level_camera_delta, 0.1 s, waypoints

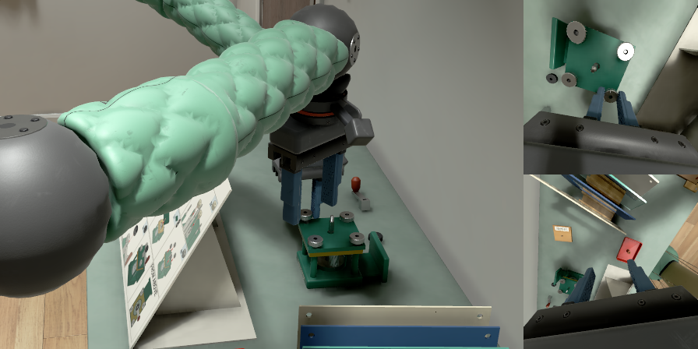R 72 532 939, 0 100 0, -72 0 -70, 58. L 91 741 1282, 0 100 0, -97 0 -26, 23. Camera 845, 1 46 89, 100 -2 0

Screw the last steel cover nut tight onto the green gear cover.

R500500500 L503501499500501501492
